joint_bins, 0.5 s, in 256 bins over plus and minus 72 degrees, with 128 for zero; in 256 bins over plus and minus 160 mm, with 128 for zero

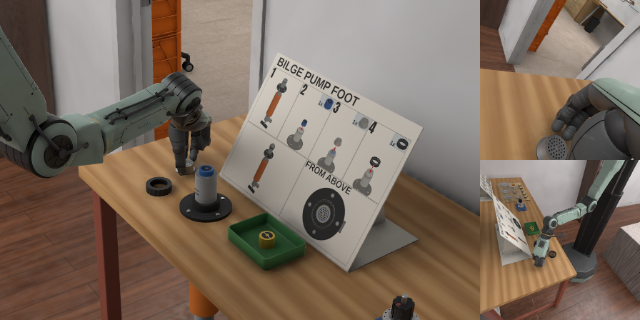R joints 19 19 73 21 -58 -35, 685 -126 26, 4 1 -100, 99 17 4, 42, tips 20 25 148, 31 87 150, 8 87 150, -13 49 79. Torso joints 779. Base. Camera -750 -735 918, 82 28 -50, 33 -94 3

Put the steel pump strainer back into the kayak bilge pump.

128 128 127 128 129 127 61 127 131 128 128 124 128 128 122 128 128 128 128 128 128 128 128
